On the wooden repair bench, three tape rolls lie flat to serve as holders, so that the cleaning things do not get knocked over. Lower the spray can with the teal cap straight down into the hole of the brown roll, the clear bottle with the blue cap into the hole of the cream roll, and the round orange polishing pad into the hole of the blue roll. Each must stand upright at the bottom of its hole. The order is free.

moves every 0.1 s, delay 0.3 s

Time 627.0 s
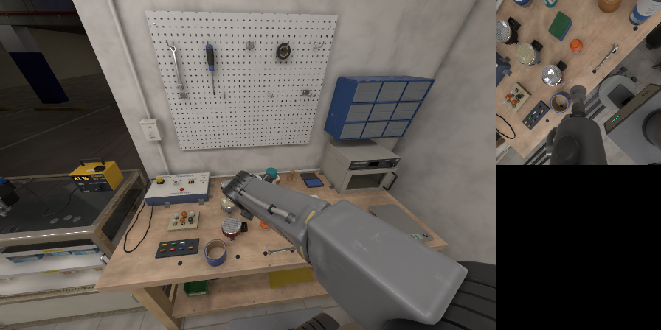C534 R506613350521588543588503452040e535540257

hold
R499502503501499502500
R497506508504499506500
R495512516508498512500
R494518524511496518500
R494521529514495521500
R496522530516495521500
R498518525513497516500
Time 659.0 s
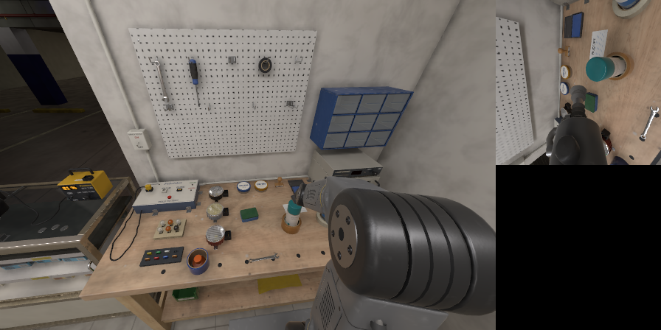C534 R554627383514567573541563434040e534540279

hold
hold
hold
hold
hold
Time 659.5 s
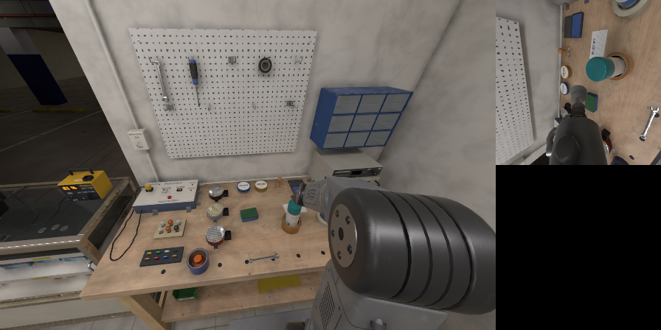C534 R554627383514567573541563434040e534540279

done
